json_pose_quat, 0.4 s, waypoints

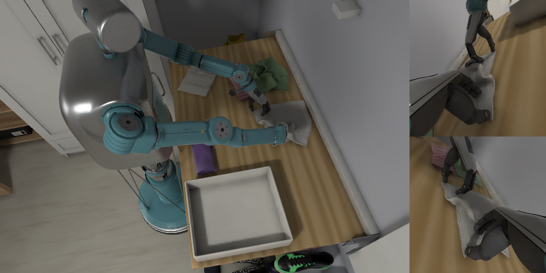R 595 -83 801, -3 4 -100, 69 73 1, 41, tips 15 19 125, 21 74 125, 4 75 126. L 556 90 801, -2 -4 -100, -74 67 -1, 41, tips 15 -19 124, 21 -75 126, 4 -75 126. Base. Camera 252 -715 1915, 2 55 -84, 98 -19 -11
{"right": {"position": [0.595, -0.083, 0.801], "rotation": [0.019, -0.370, -0.929, -0.014], "gripper": 0.041, "thumb": [0.015, 0.019, 0.125], "index": [0.021, 0.074, 0.125], "middle": [0.004, 0.075, 0.126]}, "left": {"position": [0.556, 0.090, 0.801], "rotation": [0.018, 0.406, -0.913, 0.016], "gripper": 0.041, "thumb": [0.015, -0.019, 0.124], "index": [0.021, -0.075, 0.126], "middle": [0.004, -0.075, 0.126]}, "base": [0.000, 0.000, 0.000]}

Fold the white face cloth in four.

{"right": {"position": [0.594, -0.083, 0.798]}, "left": {"position": [0.556, 0.090, 0.798], "gripper": 0.040, "index": [0.021, -0.075, 0.125]}}
